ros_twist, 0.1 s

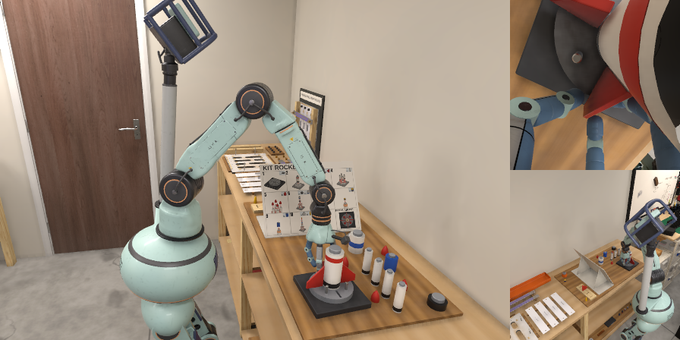R 413 -214 930, 2 -13 -99, -100 -2 -1, 25, tips 0 -21 146, 18 10 146, -18 11 146. Base. Camera -28 -1072 1595, 23 91 -34, 97 -23 2

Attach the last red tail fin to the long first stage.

twist: {linear: {x: -0.016, y: 0.019, z: 0.105}, angular: {x: 0.00, y: 0.00, z: 0.04}}
gripper: {position: 0.026}
thumb: {thumb_x: 0.000, thumb_y: 0.000, thumb_z: 0.000}
index: {index_x: 0.000, index_y: 0.000, index_z: 0.000}
middle: {middle_x: 0.000, middle_y: 0.000, middle_z: 0.000}
cmd_vel: {linear: {x: 0.000, y: 0.000}, angular: {z: 0.00}}
